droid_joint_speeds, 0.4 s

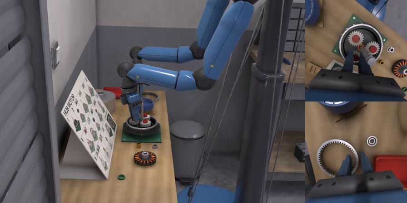R joints 14 7 81 9 -92 66, 458 -272 22, -3 17 -98, 98 18 1, 30. L joints -13 12 84 7 -106 37, 460 98 83, -18 -8 -98, -38 93 -1, 20. Torso joints 782. Base. Camera 434 1633 838, -3 -91 -41, -100 2 3

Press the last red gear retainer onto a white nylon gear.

[0.00, -0.02, 0.03, 0.00, -0.01, 0.00, 0.68, 0.00, -0.02, 0.13, 0.00, -0.10, 0.02, 1.00, 0.000, 0.000, 0.000, 0.000]
